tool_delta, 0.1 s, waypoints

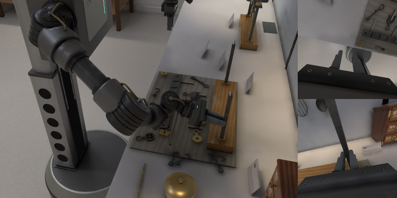R 275 765 800, 94 24 -23, -24 0 -97, 14. L 109 666 1380, 0 100 0, -23 0 -97, 31. Base. Camera 1647, 0 64 77, 100 -1 0

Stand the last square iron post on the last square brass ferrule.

R498500501500499500486 L500499500500500501500 B500500500
